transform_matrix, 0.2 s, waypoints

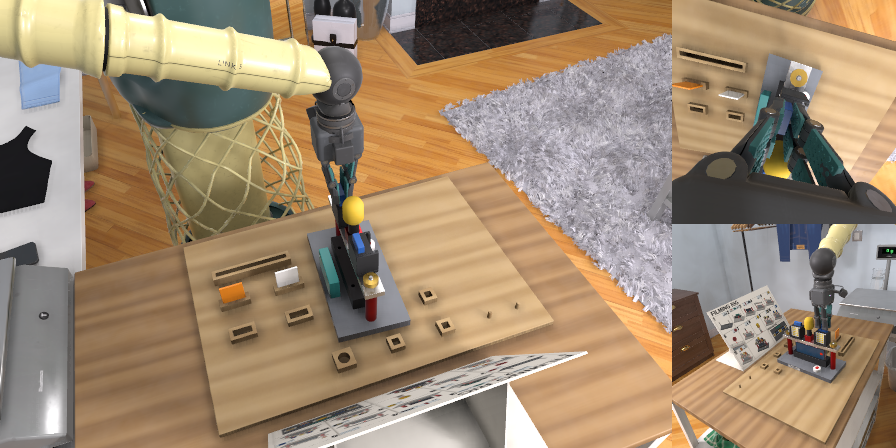R 626 4 218, 0 0 -100, 32 95 0, 11. Base. Camera 1249 -379 894, -59 35 -73, 55 83 -4
matrix: -0.947 0.322 0.002 0.626 0.322 0.947 -0.004 0.004 -0.003 -0.003 -1.000 0.218; gripper: 0.011
base: 0.000 0.000 0.000

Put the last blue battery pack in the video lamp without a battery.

matrix: -0.947 0.322 0.003 0.626 0.322 0.947 -0.004 0.004 -0.004 -0.003 -1.000 0.213; gripper: 0.000
